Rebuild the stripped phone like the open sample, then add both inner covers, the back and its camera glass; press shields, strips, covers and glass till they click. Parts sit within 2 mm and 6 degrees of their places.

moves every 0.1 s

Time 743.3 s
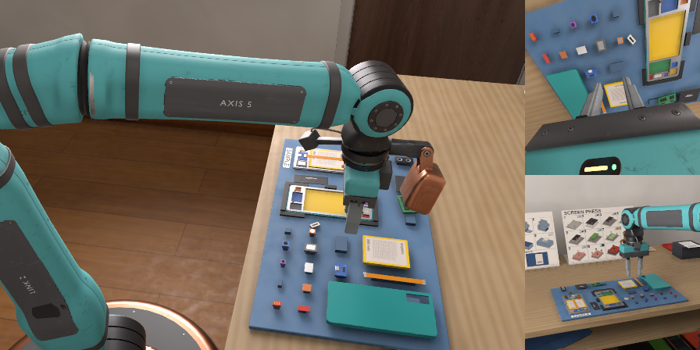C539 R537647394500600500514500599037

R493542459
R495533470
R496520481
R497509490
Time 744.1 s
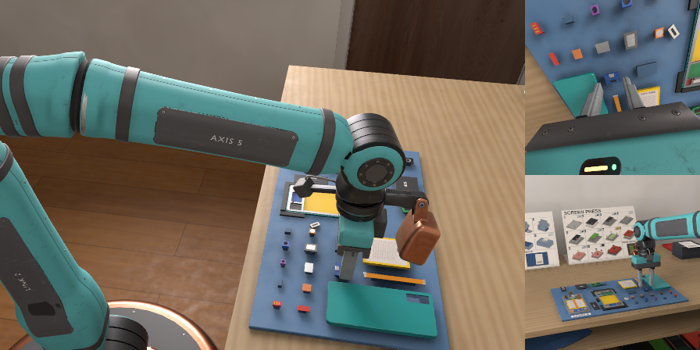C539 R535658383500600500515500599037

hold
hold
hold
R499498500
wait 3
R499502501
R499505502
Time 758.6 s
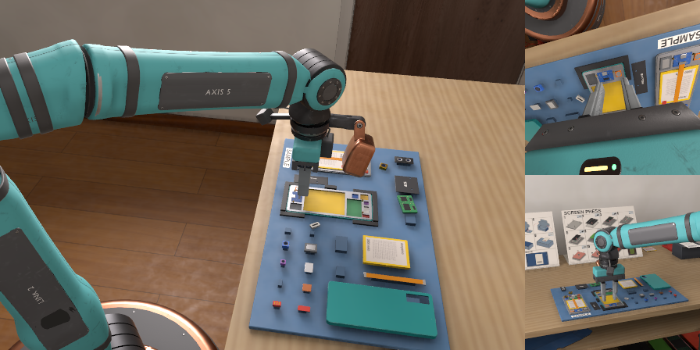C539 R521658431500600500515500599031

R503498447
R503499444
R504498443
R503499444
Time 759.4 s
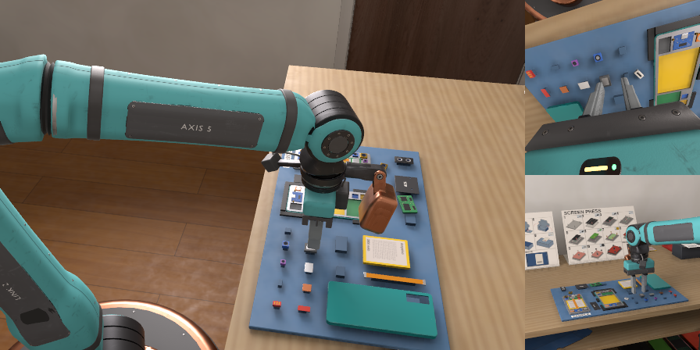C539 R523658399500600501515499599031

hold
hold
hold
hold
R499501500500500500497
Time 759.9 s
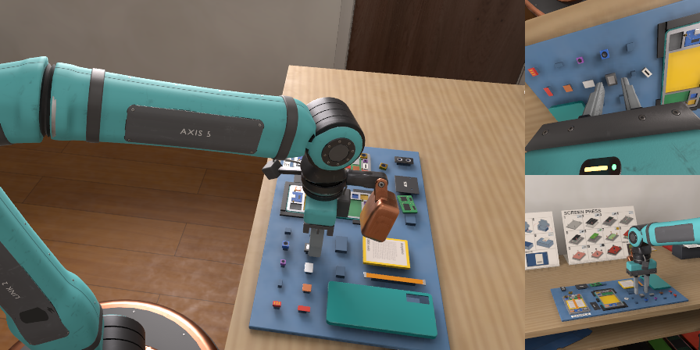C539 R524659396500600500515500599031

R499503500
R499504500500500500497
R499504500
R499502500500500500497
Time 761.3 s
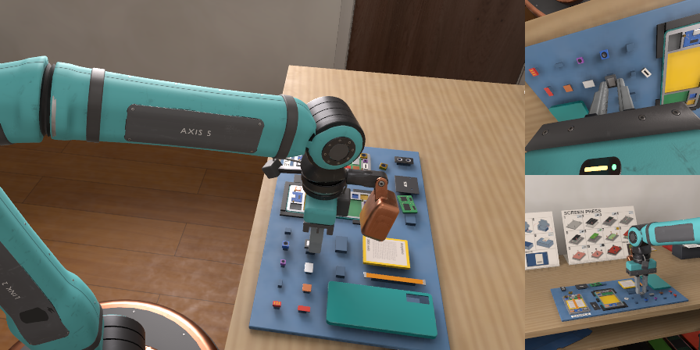C539 R524659396500600500515500599017

R494493529
R491496541
R490498548
R490499550
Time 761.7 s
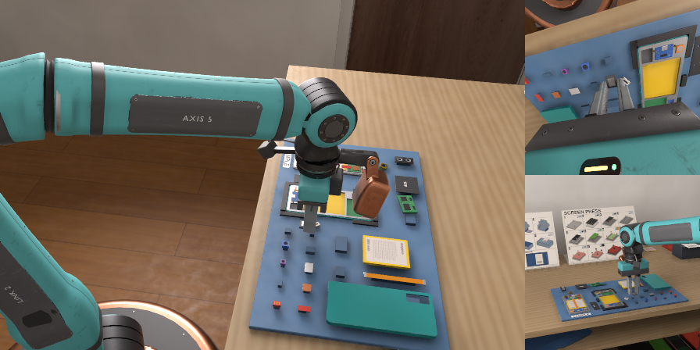C539 R521657408500600500515500599017

R491502545
R492505537
R494507525
R496506515
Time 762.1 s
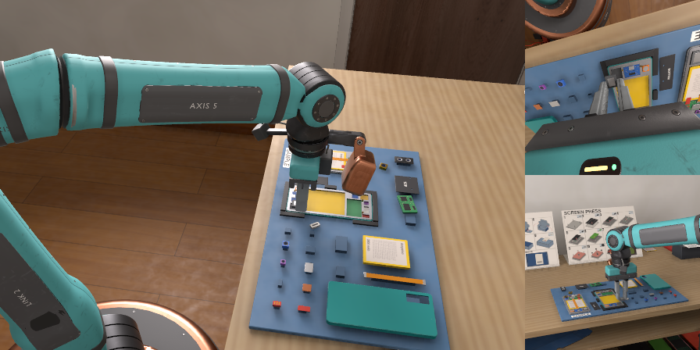C539 R519658420500600499515501599017

R498504507
hold
R499500501
hold
hold
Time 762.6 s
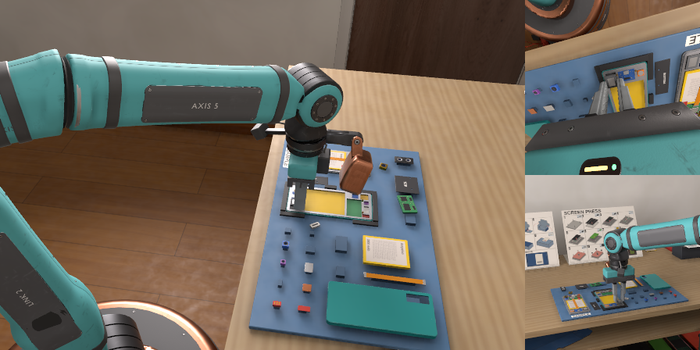C539 R519660423500600500515500599017

R499502500
R499505500
R499506500
R499505500
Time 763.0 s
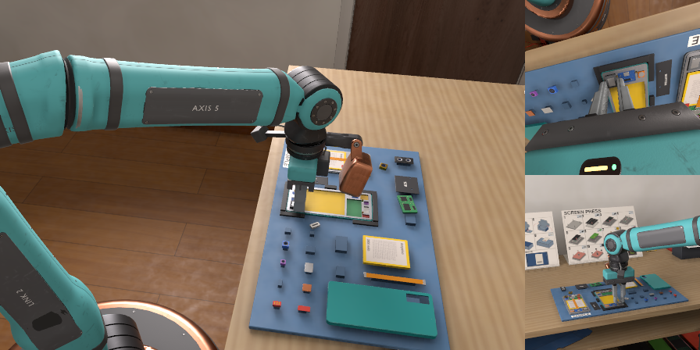C539 R519661423500600500515500599017

hold
hold
hold
R499500500500500500504
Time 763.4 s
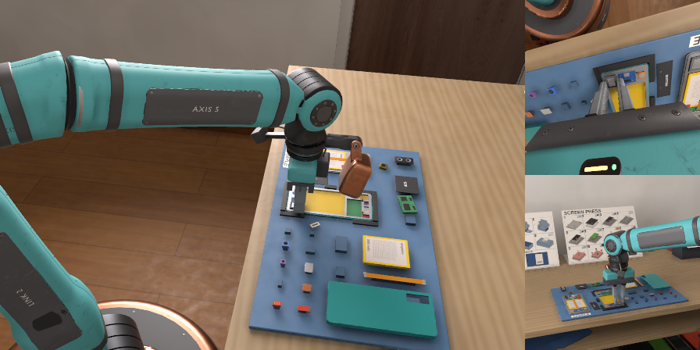C539 R519662423500600500515500599017

hold
R499499500
R499494500
R499489498
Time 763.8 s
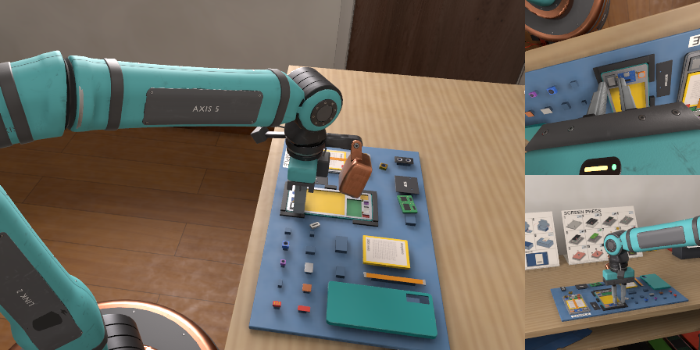C539 R519661423500600500515500599021

R497485490
R495485479
R492489462
R490494448
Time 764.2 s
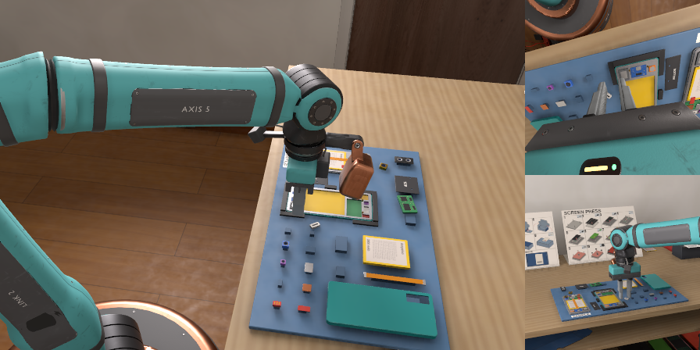C539 R518657417500600500515500599021

R488498439
R487499436
R487499435
R487499434
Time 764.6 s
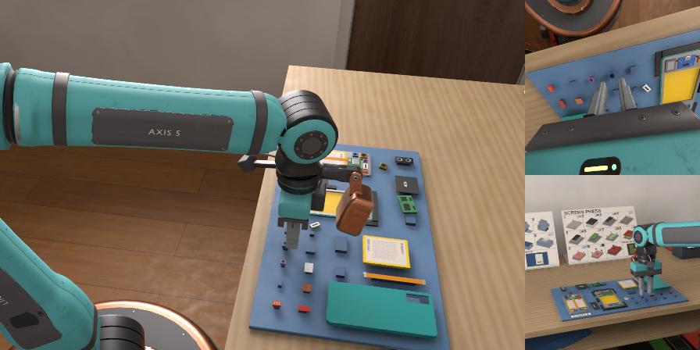C539 R513657394500600501515499599021

R487500434
R487500435
R489502443
R490504453
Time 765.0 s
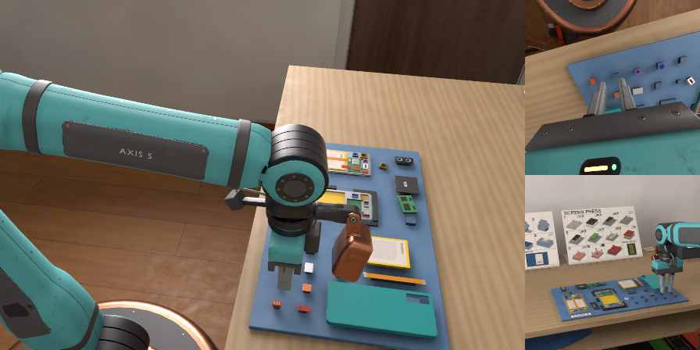C539 R509657373500600501515499599021

R493506467
R496506479
hold
R499501496
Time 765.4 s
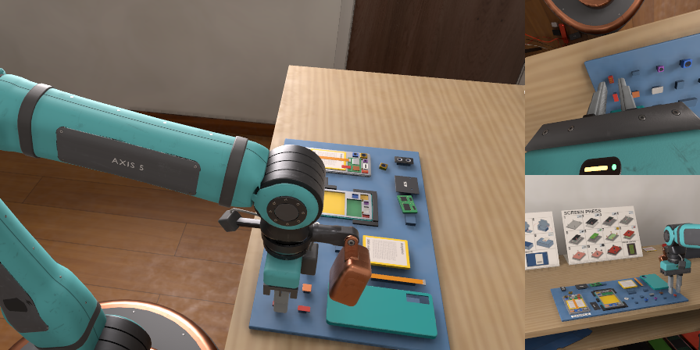C539 R508659366500600501515500599021

hold
hold
hold
R499502500500500500497
R499504500
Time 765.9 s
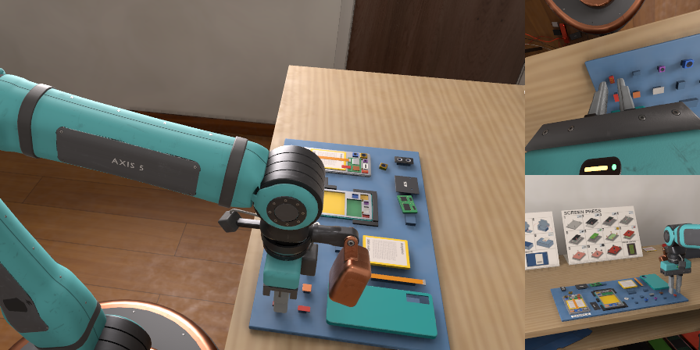C539 R508660366500600500515500599018

R499504500500500500497
R500503500
R500502500500500500497
hold
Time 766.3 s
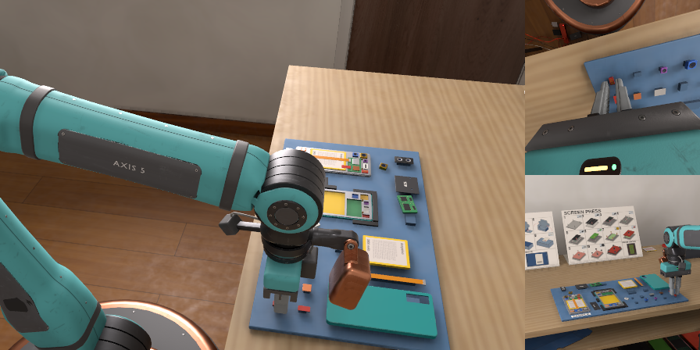C539 R508661366500600500515500599012

R499500501500500500497
hold
R499499500500500499497
R499499500
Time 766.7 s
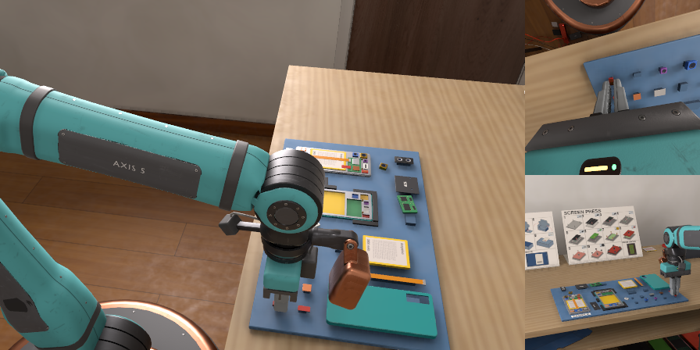C539 R508661366500600500515500599007

hold
hold
R499494500
R500489501
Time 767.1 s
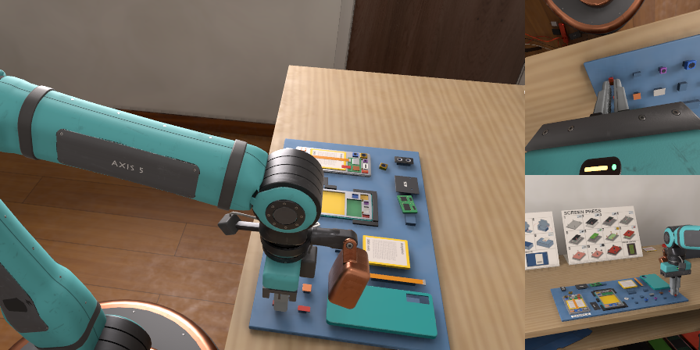C539 R508661366500600500515500599007

R505487507
R513489516
R524493528
R532497539
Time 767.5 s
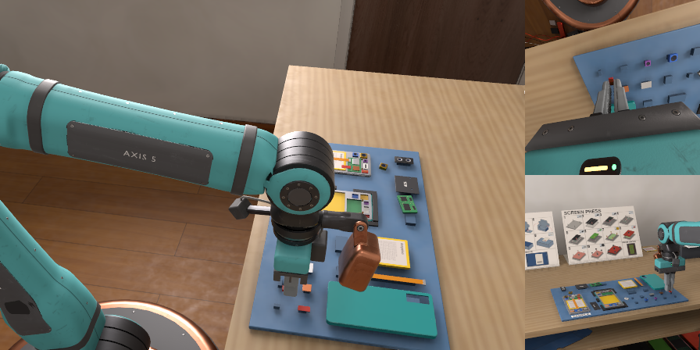C539 R513657372500600500515500599007

R538499546
R540499549
R541499550
R541499550
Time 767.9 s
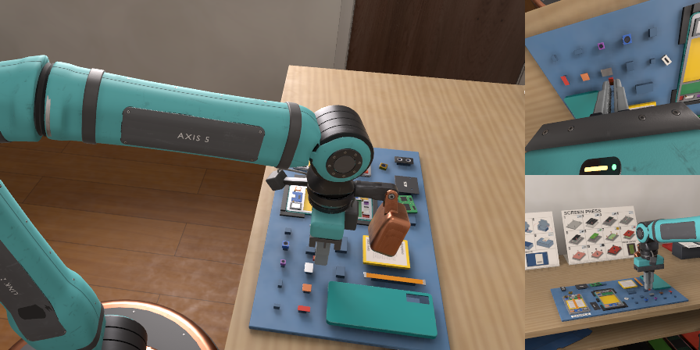C539 R527657388500600500515500599007

R541499549
R540499549
R541499549
R540500549
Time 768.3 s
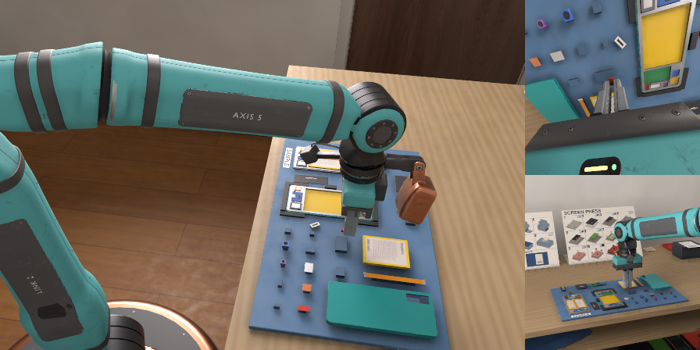C539 R541657405500600500515500599007

R535502543
R529505535
R519506524
R512506515
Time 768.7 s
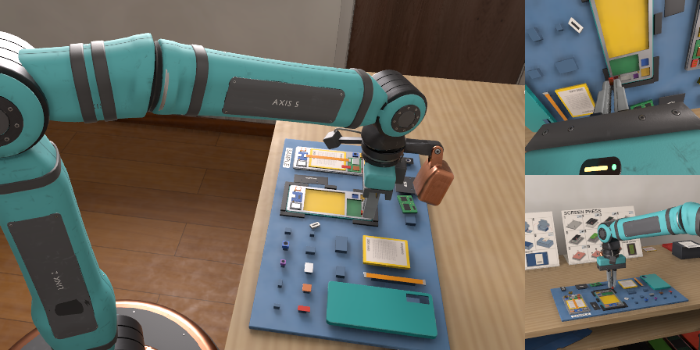C539 R550659416500600500515500599007

hold
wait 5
R499499499
hold
hold
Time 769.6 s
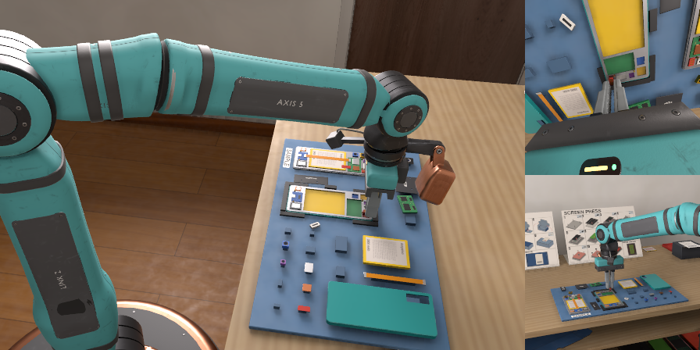C539 R551660417500600500515500599007

R499502499
R499505499
R499506499
R499505499
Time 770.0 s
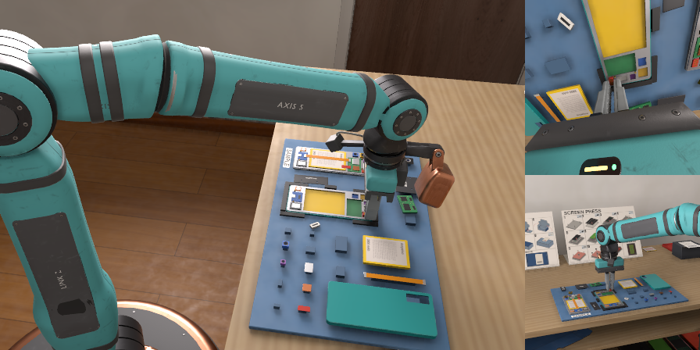C539 R551661417500600500515500599007

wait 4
R499500500
hold
hold
hold
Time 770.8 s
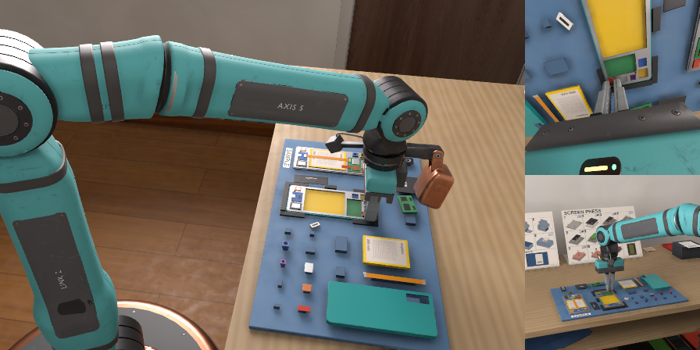C539 R551662417500600500515500599007

R499500500500500500515
hold
hold
hold
R499497499
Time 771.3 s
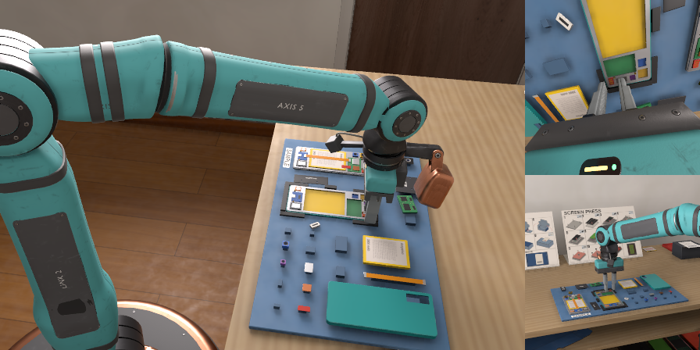C539 R551662417500600500515500599022

R499492499
R496487497
R489485492
R478487484
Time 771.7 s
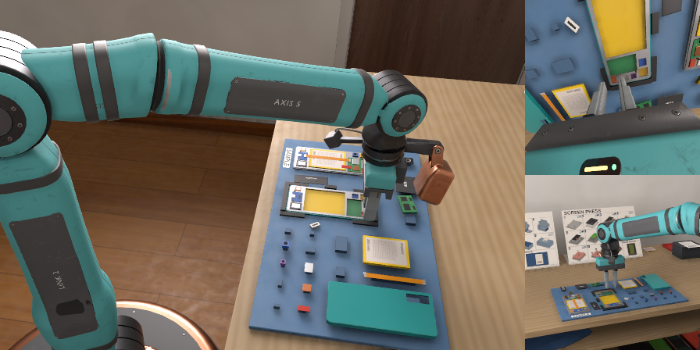C539 R550659416500600500515500599022

R467492475
R458495469
R454498467
R453499466
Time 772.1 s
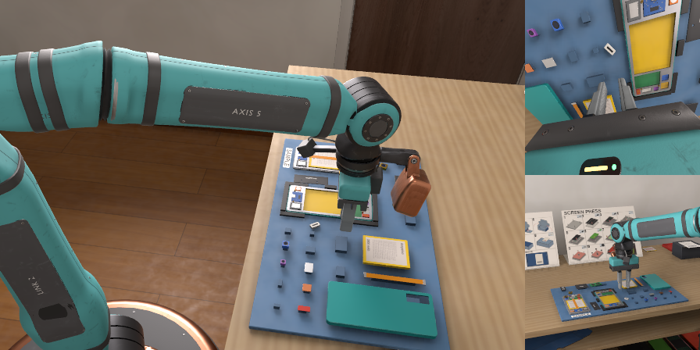C539 R536657406500600500515500599022

R453499466
R453499465
R453499465
R456501468
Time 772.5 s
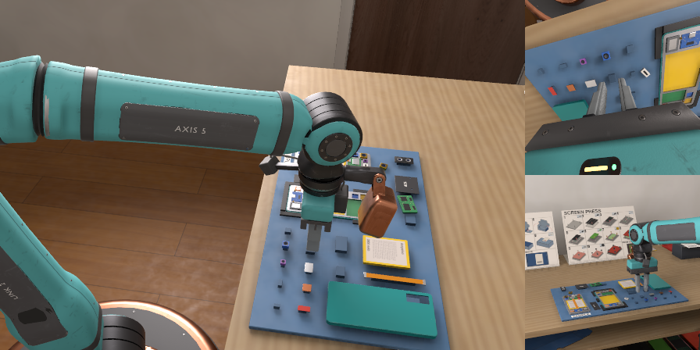C539 R521657394500600501515499599022

R462503473
R472505480
R482505487
R490504493
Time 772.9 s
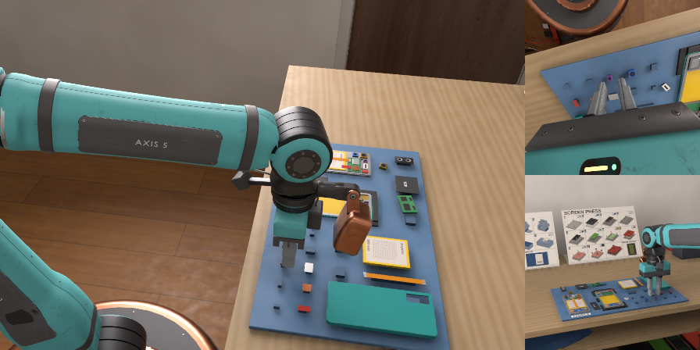C539 R512659388500600500515499599022

hold
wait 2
R499499500
hold
R499499500500500500497
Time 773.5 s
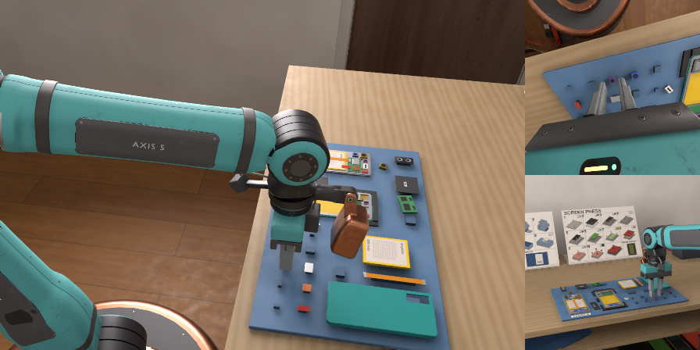C539 R511659387500600500515500599022

R499501500
R499503501500500500497
R499504501
R499503501500500500497
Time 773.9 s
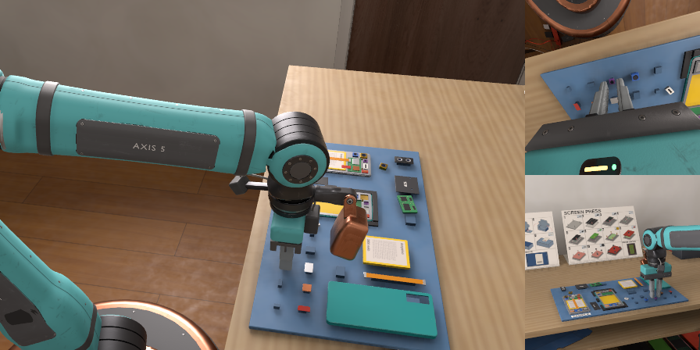C539 R511661387500600500515500599013

R499502500
R499500500500500500497
hold
R499499500500500500497
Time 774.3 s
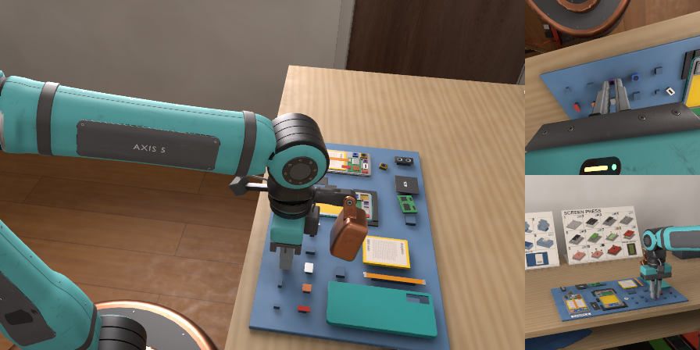C539 R511661387500600500515500599008

hold
hold
R499494500
R501489501
R507487507
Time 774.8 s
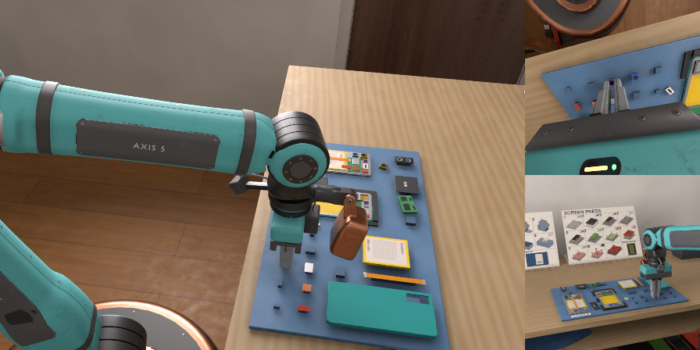C539 R511660387500600500515500599008

R515490514
R527494526
R537497535
R544498542
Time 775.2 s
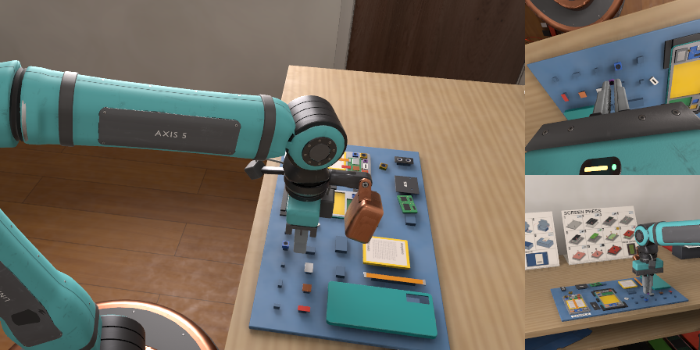C539 R519657394500600500515500599008

R547499544
R547499545
R546500545
R546499545
